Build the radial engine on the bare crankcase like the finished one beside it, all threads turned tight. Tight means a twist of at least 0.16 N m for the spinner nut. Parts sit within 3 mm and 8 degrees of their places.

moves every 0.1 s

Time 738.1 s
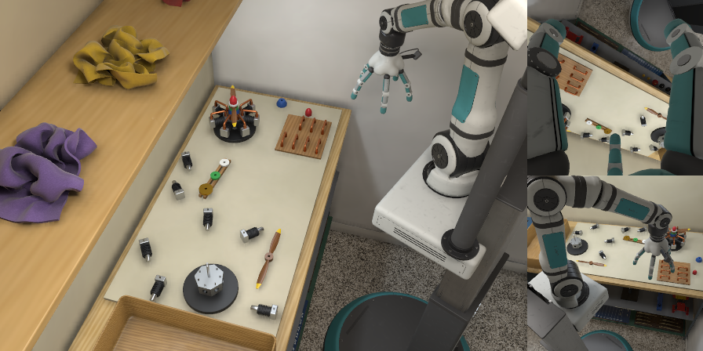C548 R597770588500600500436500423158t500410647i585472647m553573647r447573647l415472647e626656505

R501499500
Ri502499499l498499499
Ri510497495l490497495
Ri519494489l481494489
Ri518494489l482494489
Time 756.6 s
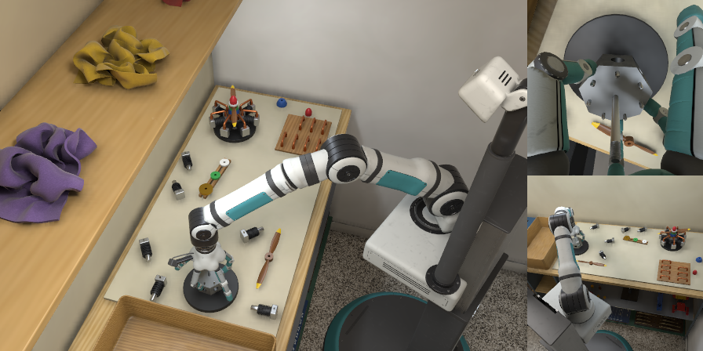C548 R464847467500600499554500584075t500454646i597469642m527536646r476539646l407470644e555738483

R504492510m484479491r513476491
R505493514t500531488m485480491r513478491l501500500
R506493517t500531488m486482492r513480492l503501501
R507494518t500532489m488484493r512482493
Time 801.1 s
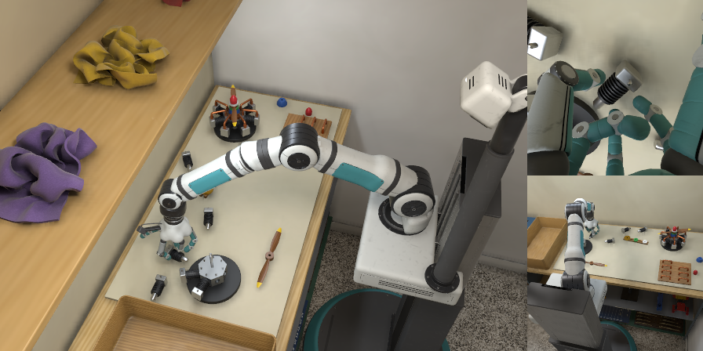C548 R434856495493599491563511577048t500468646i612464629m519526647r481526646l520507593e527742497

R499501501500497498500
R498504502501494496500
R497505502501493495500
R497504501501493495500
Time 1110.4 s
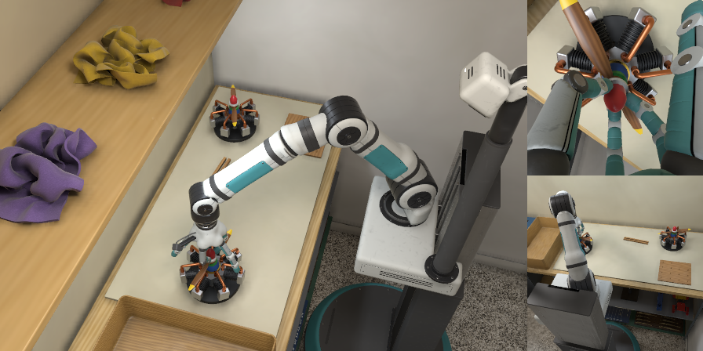C548 R465830474500600500528500596021t500482645i600467640m512515646r489514646l410471645e552715491

R501499501500504500500t500525483l499500499
R501499501500510500500i498501501r514482486
R501499501500516500500i497501502m483482484r514482486l501501501
R501498501500519501500i496502502l501500501
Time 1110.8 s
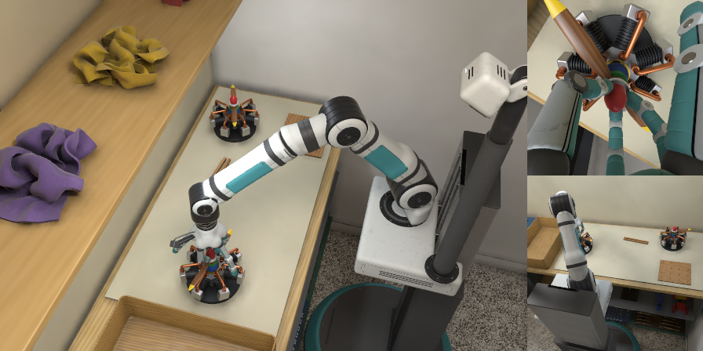C548 R465830474500600500540499591020t500482645i599468640m513513645r491515645l409471644e552715491

R501498501500521501500i496502502m481483484
R501499501499521500500
R500499501499521500500t501524483i495501502m479484484r510481487
R500498501500520500500t501524483i495501502m477484484
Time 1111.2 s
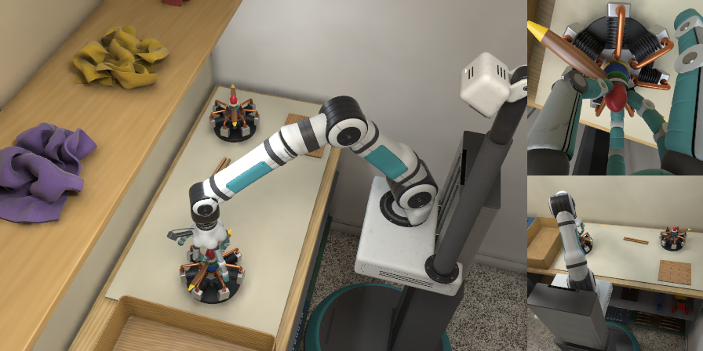C548 R465830474500600500569500573020t500482645i593470643m515512645r492516645l410471645e552715491

R501498502500514500500t501524483i495501502m477485484r509480487
hold
R501499502
Rt501524483m476486484r508479487l501500500
Rt501522485m479484485r509482488
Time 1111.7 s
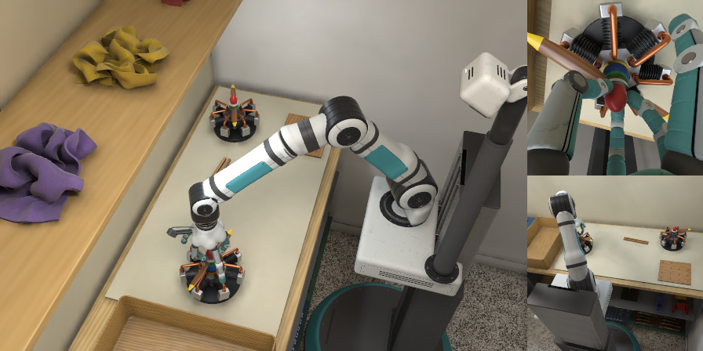C548 R465830474500600500574500567021t500482645i590471645m515512645r493516645l411471645e552715491

R501499501t500511495m491493495r504491496
Rt500499500m500500501r501500500l499500500
R501499501500500500500m500501500r499500500
R501499501r499500499
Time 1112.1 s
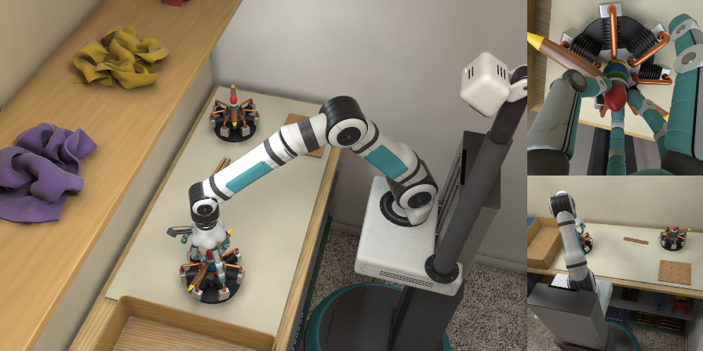C548 R465829474500600500574500567024t500480646i589471645m517513646r492518646l410471645e552715491

R501497501t500500499m500501499r499500499
R502495501t500499499m500502499r499501499
R502491501t500495500i504499498m503506500r496505500l496499498
R502488500t500490500i512496493m502509500r492508500l487496492
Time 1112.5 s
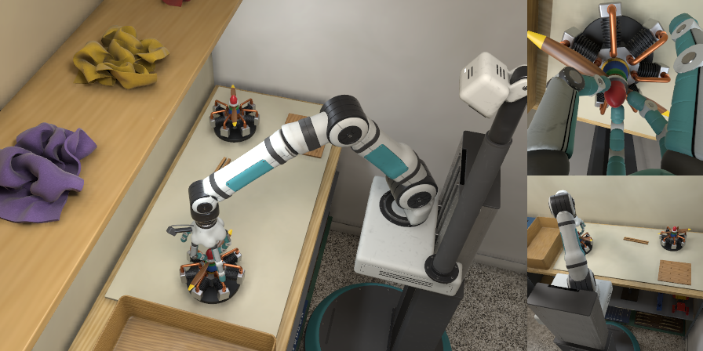C548 R465827474500600500574500567031t500476645i591470644m518516645r489520645l408470644e552714491

R501487500t500491501i513496492m501508501r492506501l486495491
R501486500t500496501i516495490m500506501r495503501l486495490
R504485497501499501500i512496491l489496492
R508486491502496501500i509497493l492498493
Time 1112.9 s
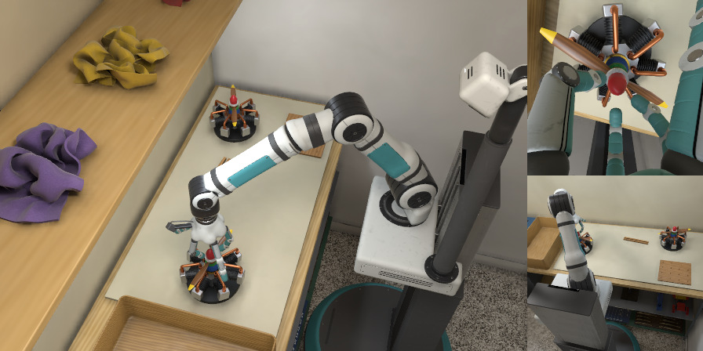C548 R466821473499600501573500568044t500470646i609464632m518523646r483525646l391464633e555712491

R516490479504492502500i504499496m500501500l494498495
R523495468506488503500i503499498r499499500
R530506459508485504500l496499497
R533519454509483504500i504499496l498500498
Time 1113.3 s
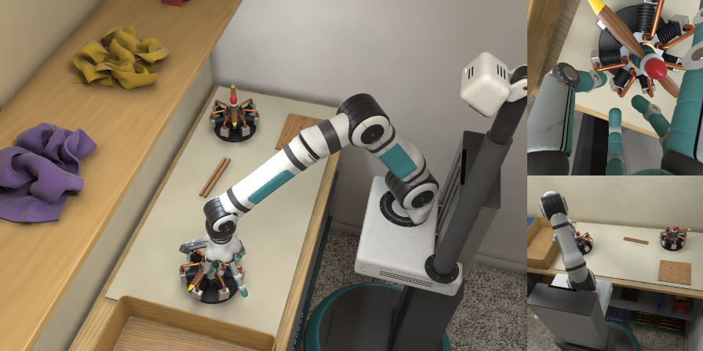C548 R476822458494599510559495581044t500470646i610464631m518524646r482524646l388463630e562709485

R530532457509483503500l499500499
R525541464507486502500i502500498
R517544477504491501500
R510541488502495500500
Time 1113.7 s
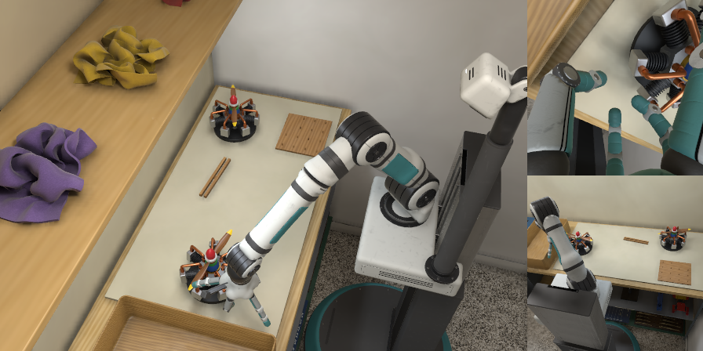C548 R485840445488598519544488589044t500470646i613464629m518524646r482524646l387463629e561713474

R505532496
R502521500
R503510506
R507503512
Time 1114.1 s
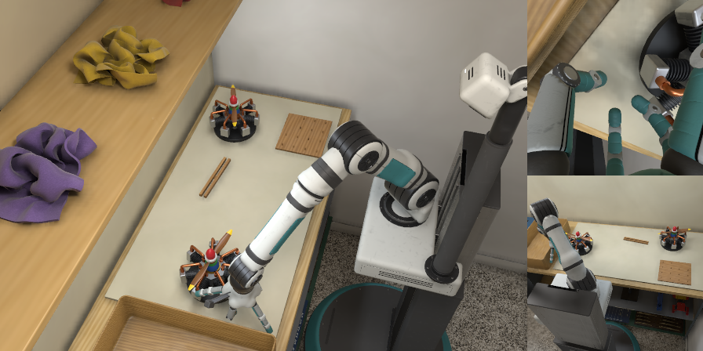C548 R486848445489598519543488589044t500470646i613464629m518524646r482524646l387463629e557717471

R509498515
R509498516
R505499512
R499499507
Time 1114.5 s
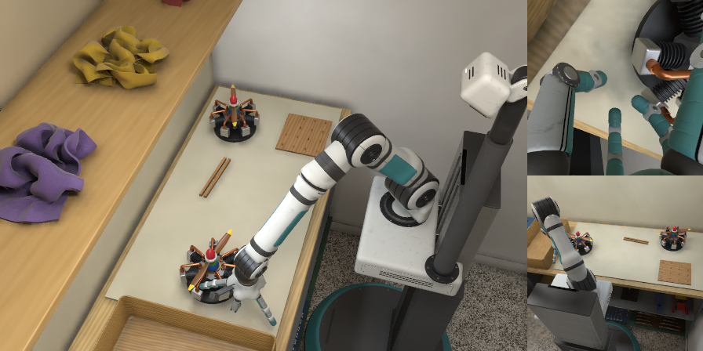C548 R489848451489598518543488590044t500470646i613464629m518524646r482524646l387463629e559714474

R496499504
R496499503i499500501
R497499503
R498499503i498500502
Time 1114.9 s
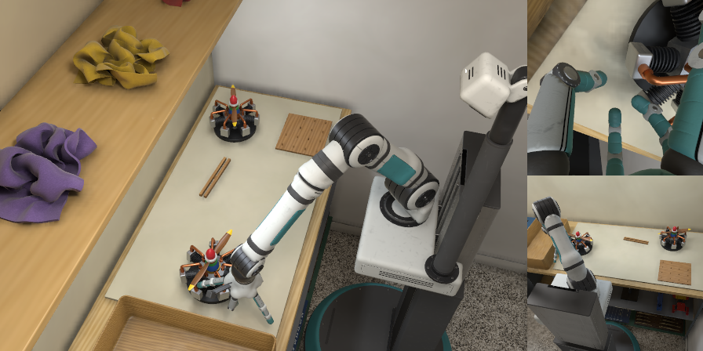C548 R487848452489598518543488590044t500470646i612464630m518524646r482524646l387463629e558715475

R499499502i499500501
Ri501500500
hold
Ri502499498
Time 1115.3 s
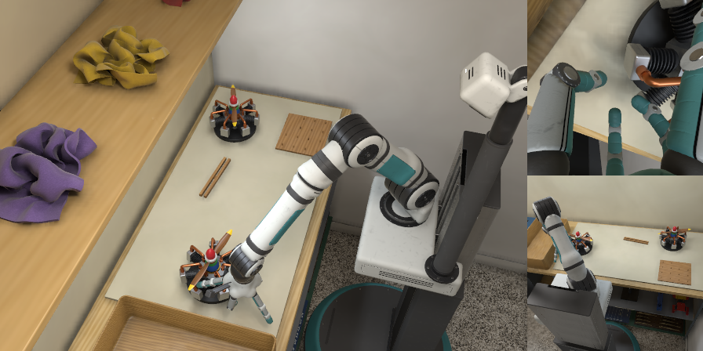C548 R486848452489598518543488590044t500470646i611464631m518524646r482524646l387463629e557715475

hold
hold
R502499500
R504498498501500501500
R506498497
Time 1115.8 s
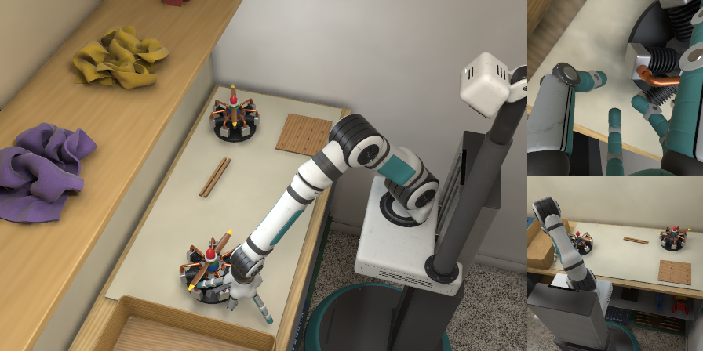C548 R487848452488597519543488589044t500470646i611463631m518524646r482524646l387463629e558715474

R509499496i502500498
R505499493
R499499489
R494499486i503499497
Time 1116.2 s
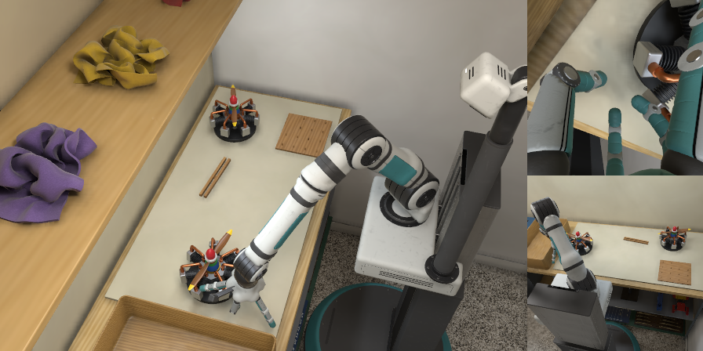C548 R488848449488597519543488589044t500470646i610464632m518524646r482524646l387463629e558715473

R493499486
R498495492499499499500
R507491501498498499500
R517482512496496497500
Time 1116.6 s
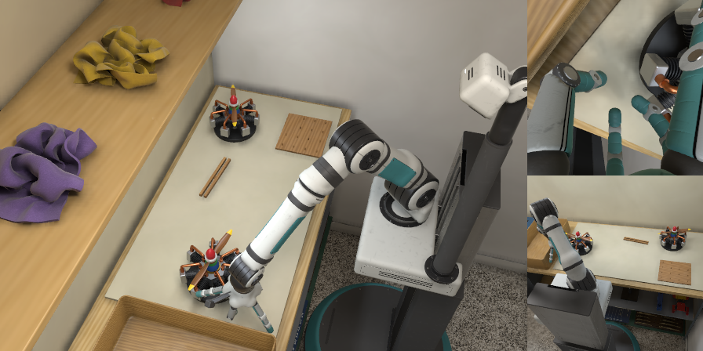C548 R487847445489598518542488590044t500470646i611464631m518524646r482524646l387463629e558715472

R527474520494494495500
R534475525492492494500
R538483528491490494500
R534497525492491494500
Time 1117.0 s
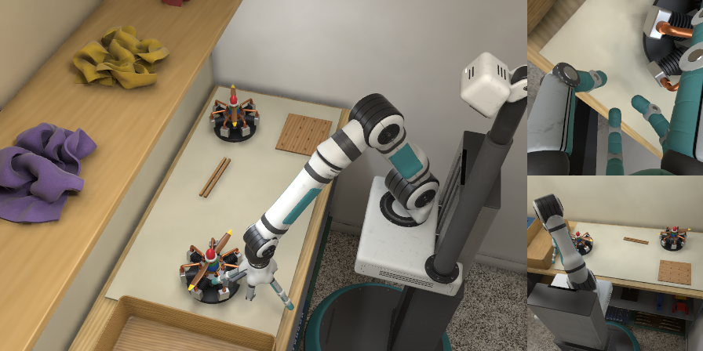C548 R501838455495600506530495595044t500470646i611464630m518524646r482524646l387463629e570705483

R525510518494494495500
R515516510497497497500
R507515505499499499500
R501509501
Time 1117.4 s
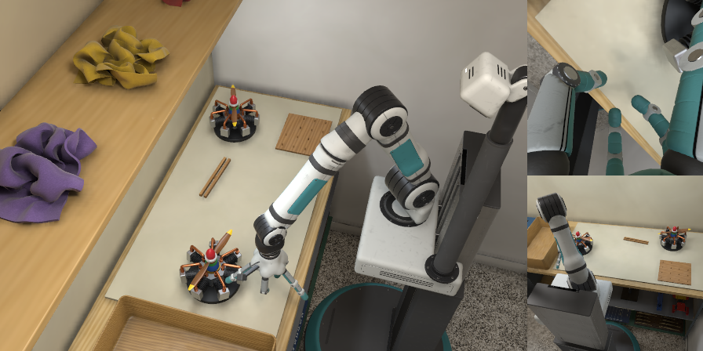C548 R508843460499600500524500597044t500470646i611464630m518524646r482524646l387463629e571704486

R497503499
R495499498
R496499498
R497499499
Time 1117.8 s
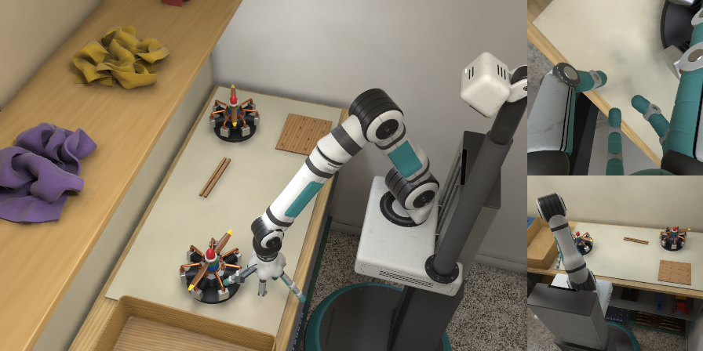C548 R506844459500600500524500597044t500470646i611464630m518524646r482524646l387463629e569705485

R497499499i502499498
hold
hold
Ri500500499
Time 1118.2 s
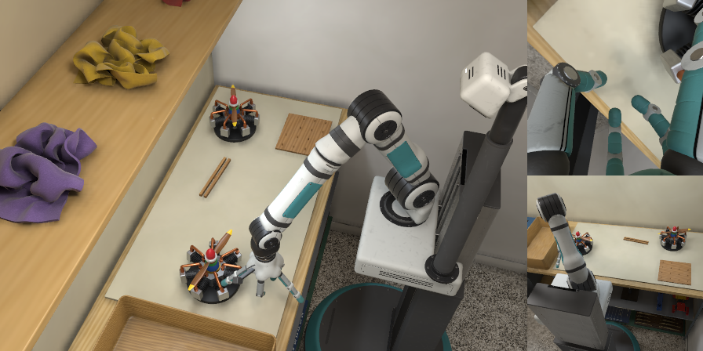C548 R505844458500600500524500597044t500470646i612463630m518524646r482524646l387463629e568705485

hold
R502499501i502500498
R504499502499499500500i504499496
R507499503i504499496
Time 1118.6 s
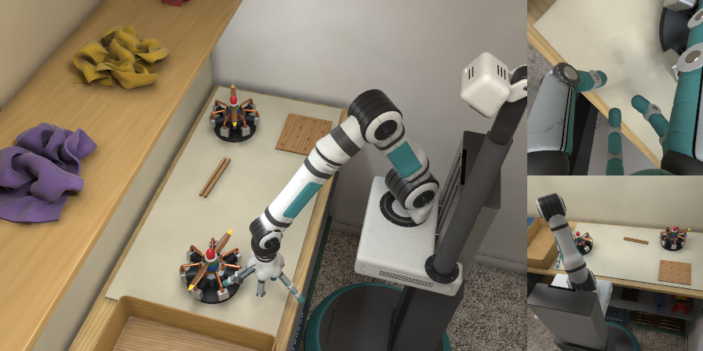C548 R505844458500600500523500597044t500470646i610464632m518524646r482524646l387463629e568705485

R509499504i504499496
R509497507500499500500
R506492511500497500500
R505485520500493500500
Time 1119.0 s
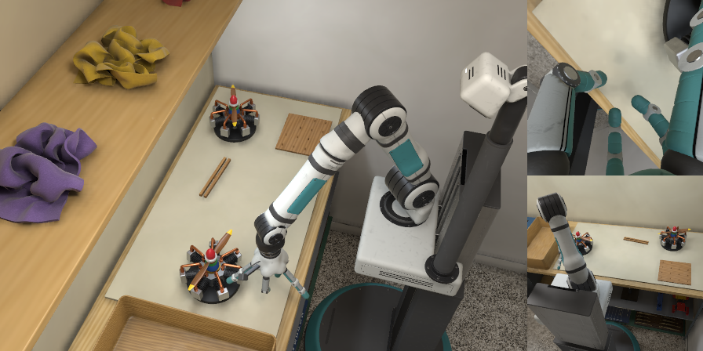C548 R508843461500600500521500598044t500470646i611464631m518524646r482524646l387463629e571703487

R507481532500488500500
R510484541500484500500
R511492546500482500500
R509502542501484500500
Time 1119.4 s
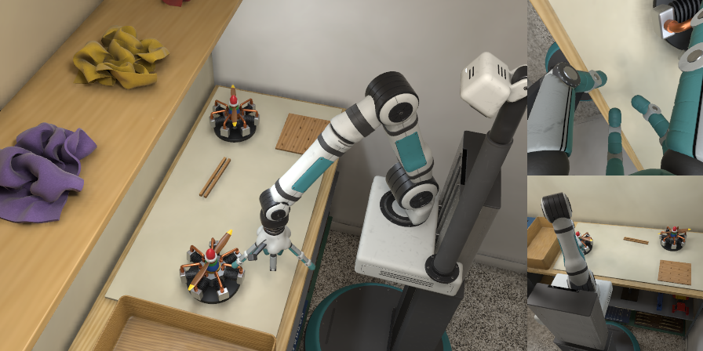C548 R512837478500600499499501600044t500470646i611464631m518524646r482524646l387463629e579699494

R507512531501488500500
R504517519501492500500
R503515509
R502510502
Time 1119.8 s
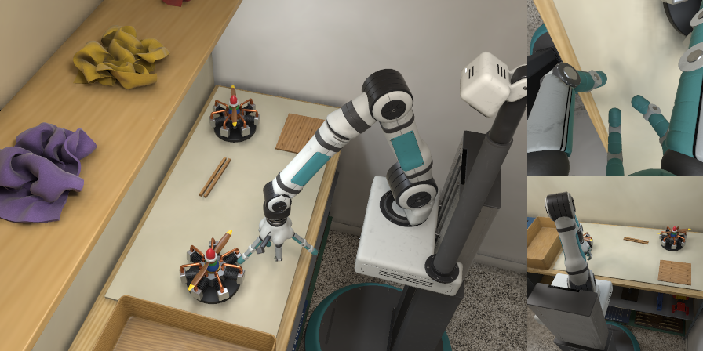C548 R513843487500600500486500599044t500470646i611464631m518524646r482524646l387463629e576700497

R500504497500500500500
R499500494
R499499494
R500499496
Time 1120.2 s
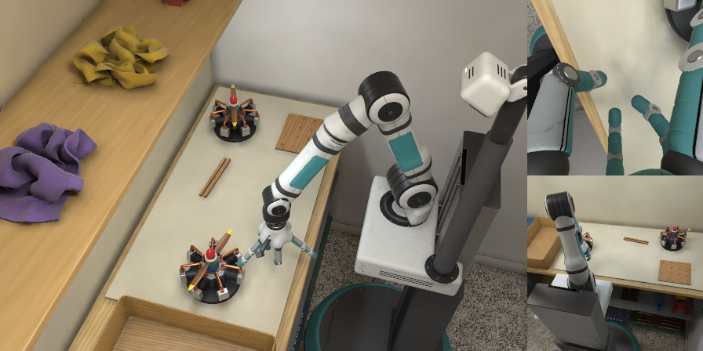C548 R513844485500600500486500599044t500470646i611464631m518524646r482524646l387463629e574701496

R500499497i503498497
R500499498i504498496
R501499499i504498495
Ri502499498
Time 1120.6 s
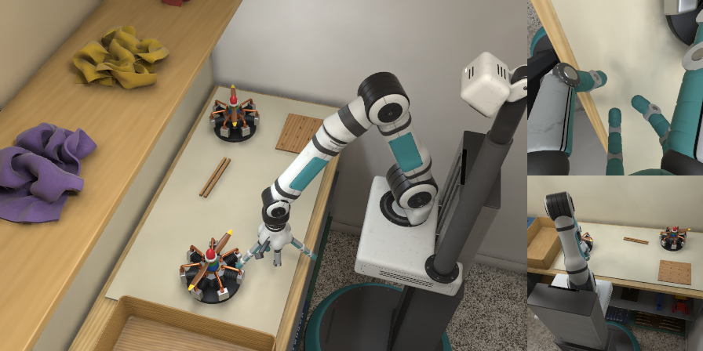C548 R512844484500600500487500599044t500470646i613463629m518524646r482524646l387463629e574701495

Ri502499498
Ri501499499
R501499502i502499498
R502499504
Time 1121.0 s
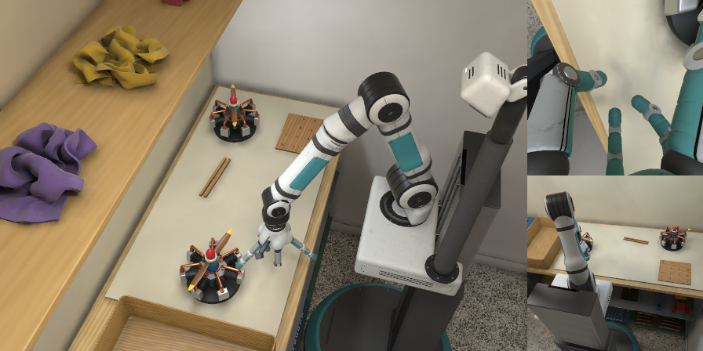C548 R512844484500600500487500599044t500470646i614463628m518524646r482524646l387463629e574701495

R503499507i499500500
R503499509i498500501
R503499510500502500500
R502499511500506500500
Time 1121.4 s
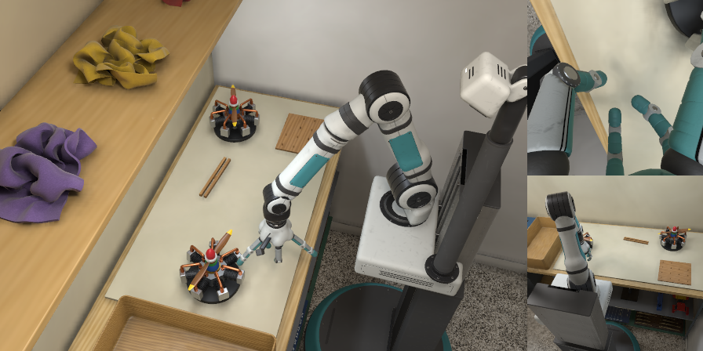C548 R513844487500600500488500599044t500470646i612463629m518524646r482524646l387463629e575701496

R501499511500509500500
R501499511500510500500i500501501
R500499509500508500500
R498499508i500500501
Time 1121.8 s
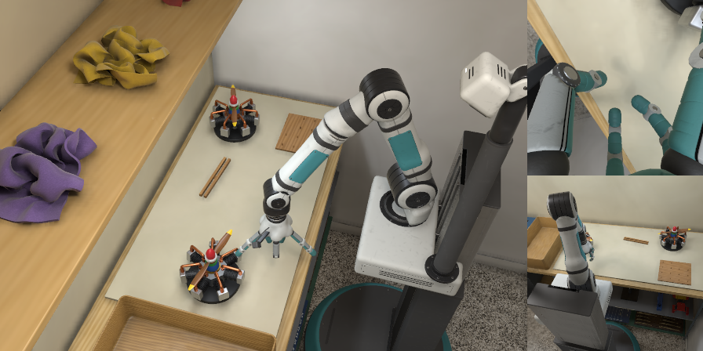C548 R513844491500600500501500600044t500470646i613463629m518524646r482524646l387463629e575701498

R497499507
R498499506
R498499505i501500499
R498500504i501500499
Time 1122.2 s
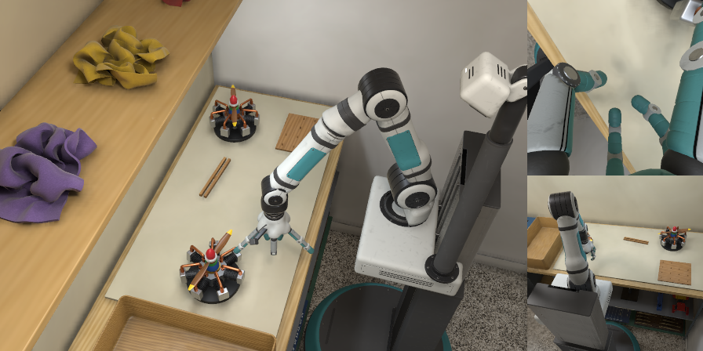C548 R511844494500600500501500600044t500470646i612463630m518524646r482524646l387463629e574701499

R499500503i503500497
hold
hold
hold
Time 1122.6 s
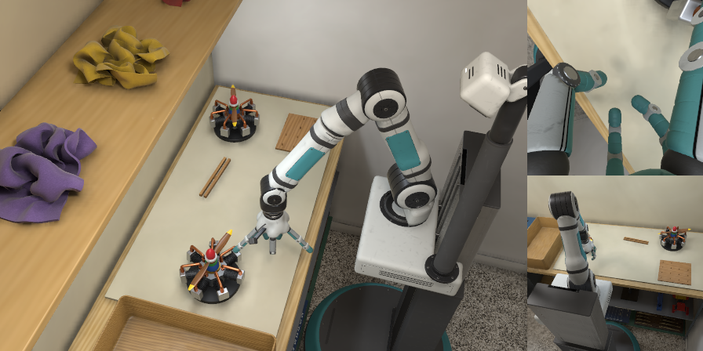C548 R511844494500600500501500600044t500470646i612463630m518524646r482524646l387463629e573701499

R503499499i504500496
R505499496
R506499494i503499497
R507498493
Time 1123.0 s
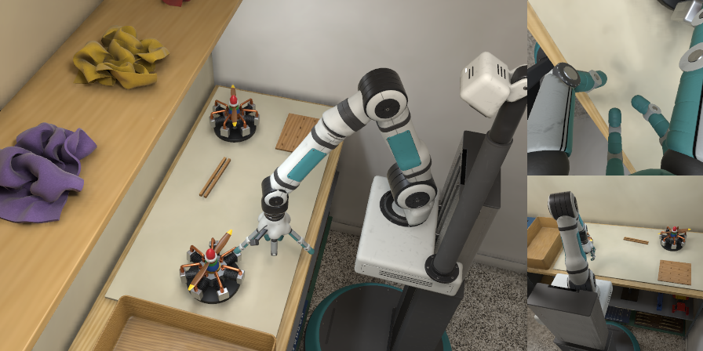C548 R512844493500600500501500600044t500470646i612464630m518524646r482524646l387463629e574701498

R505491496i502499498
R501483500500499500500i501499499
R492472506500493500500
R481466512500486500500
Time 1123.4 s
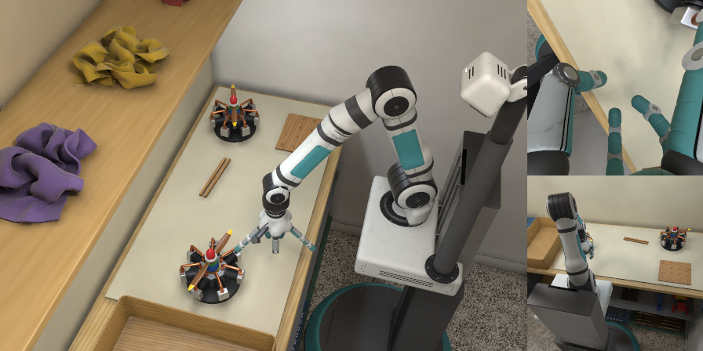C548 R511837492500600500497500600044t500470646i613463629m518524646r482524646l387463629e579699499

R467472521500476500500
R454484528500467500500
R447493533500462500500
R445498534500460500500
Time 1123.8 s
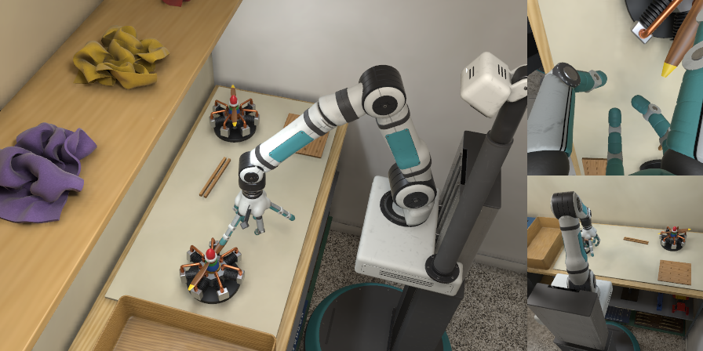C548 R493829503500600500453500588044t500470646i613463629m518524646r482524646l387463629e572702502

R445500534501459500500
R445500534501459501500
R447504533500461501500
R451510530500464501500
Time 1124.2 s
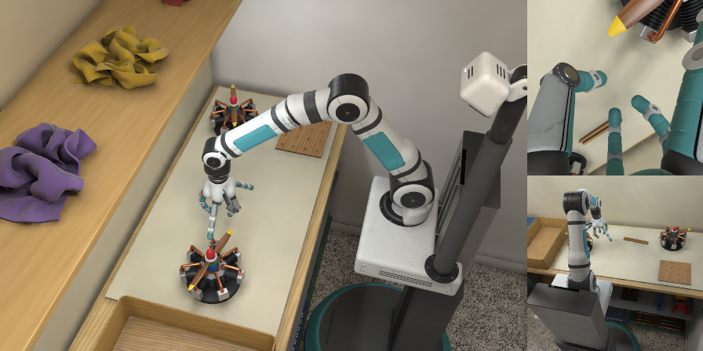C548 R468830517501600500411501546044t500470646i613463629m518524646r482524646l387463629e554713508

R462522523500471501500
R475532515500480501500
R489530508501490501500
R498520503
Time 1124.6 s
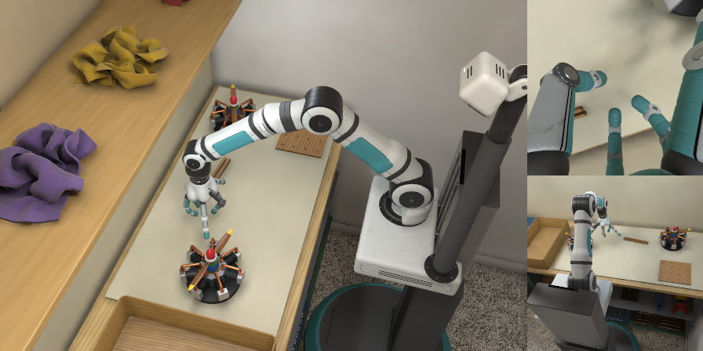C548 R456842525501600500401501516044t500470646i613463629m518524646r482524646l387463629e541725512

R505508500500500501500
R508502500
R508499500
R507499500
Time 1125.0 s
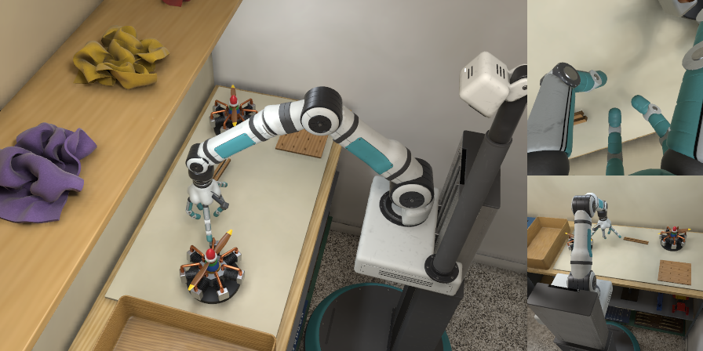C548 R458844524500600500401500516044t500470646i613463629m518524646r482524646l387463629e542725512

R506499500
R505499500i499501501
R504499501
Ri499500500
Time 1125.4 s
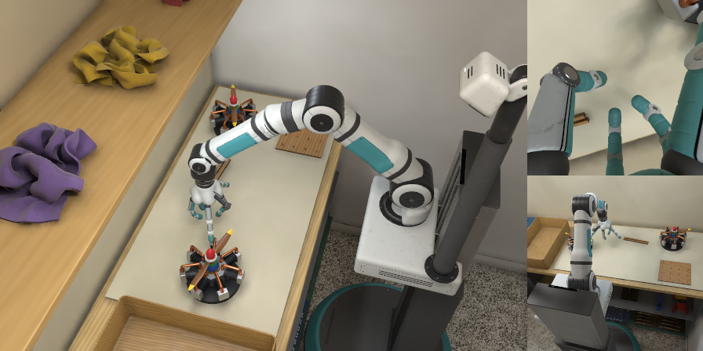C548 R459844524500600500401500516044t500470646i613464630m518524646r482524646l387463629e543724512

Ri500499499
hold
hold
Ri502498498
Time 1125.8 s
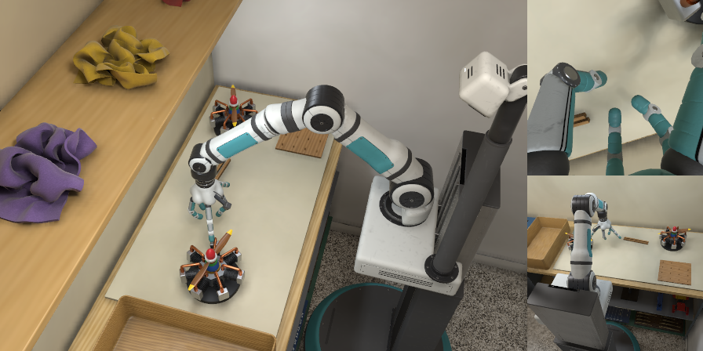C548 R460844524500600500401500516044t500470646i612464629m518524646r482524646l387463629e543724512

R502499500
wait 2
Ri499500501
hold
Ri498500502
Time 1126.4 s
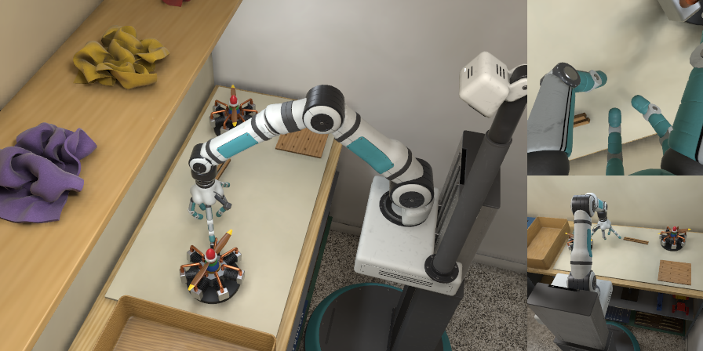C548 R460844524500600500401500516044t500470646i614463628m518524646r482524646l387463629e543723512

R498499501
R495499501i499501502
R493499500
R491499500i500501500
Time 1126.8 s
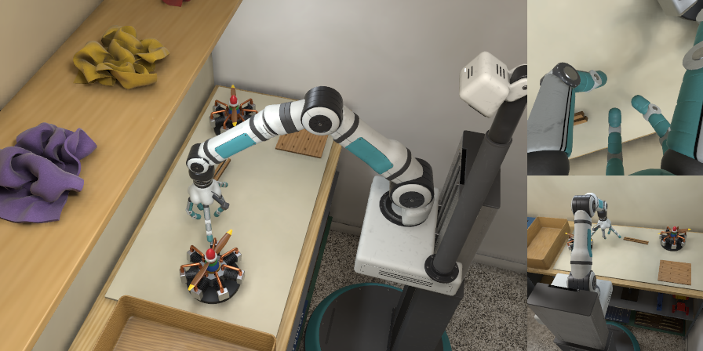C548 R457844524500600500401500516044t500470646i613463629m518524646r482524646l387463629e542725512

R491499498500504501500
R492499495500508501500i502499498
R494499493500509500500i504499496
R494499493500509500500i504499496
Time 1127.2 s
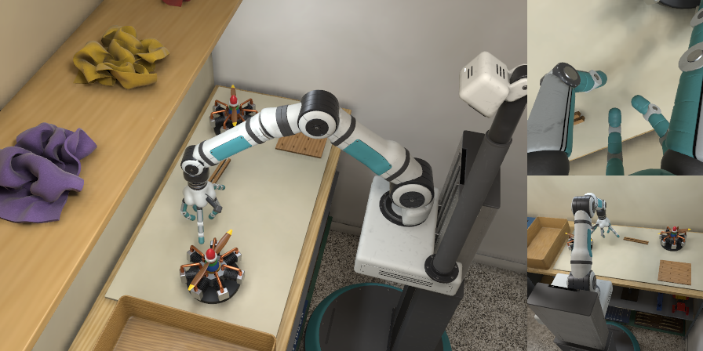C548 R454844522500600500403500525044t500470646i611464631m518524646r482524646l387463629e539727511

R495499494500506500500i502499498
R496498495i502499498
R497499496
R498499496i501500499
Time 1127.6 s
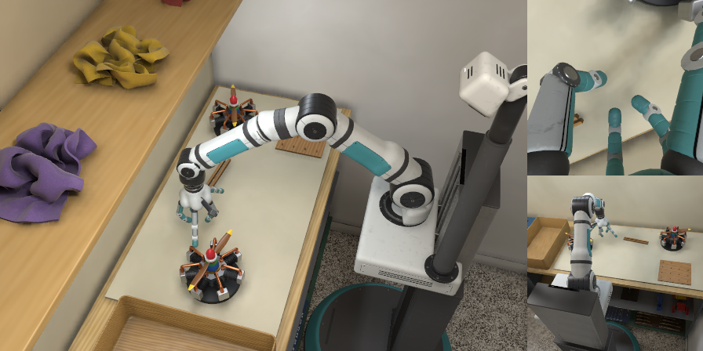C548 R451844520500600500405500530044t500470646i612464630m518524646r482524646l387463629e538729509

R498499497i499500501
R499498498
Ri499501501
R501499500
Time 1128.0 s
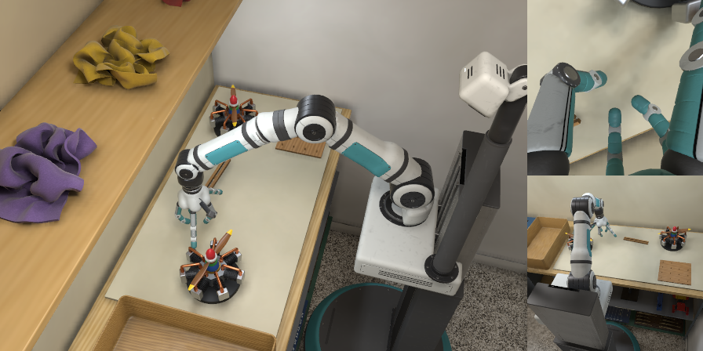C548 R450844518500600500405500530044t500470646i610464631m518524646r482524646l387463629e538729509

Ri503500497
Ri503499497
hold
Ri502499498
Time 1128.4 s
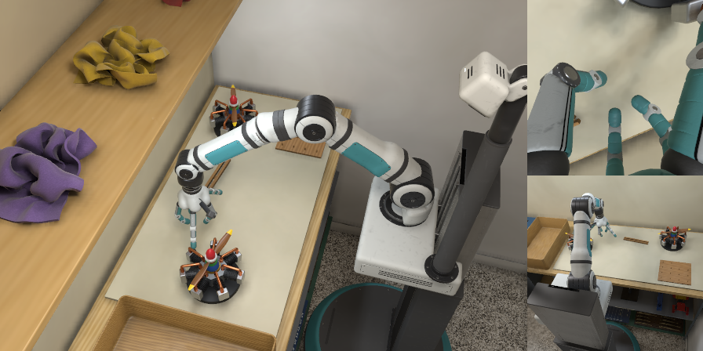C548 R450844518500600500405500530044t500470646i612464630m518524646r482524646l387463629e538729509

hold
R503499502
R504499504
R506498507
